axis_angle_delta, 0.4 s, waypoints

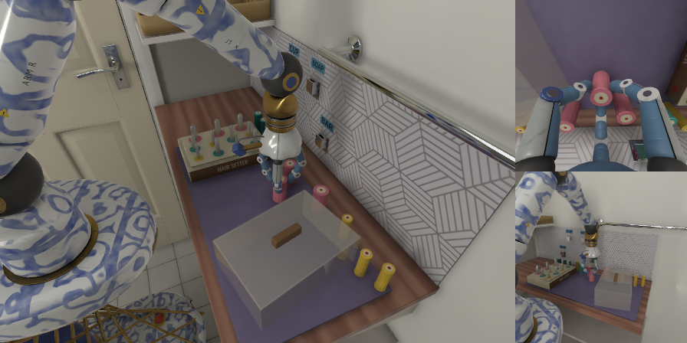R 513 124 66, 1 0 -100, 28 96 0, 31, tips 0 -23 147, 20 12 147, -21 12 146. Base. Camera 430 -358 523, 5 75 -66, 99 -10 -3

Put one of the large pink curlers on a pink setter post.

position: -0.3 0.3 2.1; gripper: 1.3; thumb: 0.0 1.1 -0.5; index: -1.4 -0.9 -0.7; middle: 1.4 -0.8 -0.7
base: 0.0 0.0 0.0
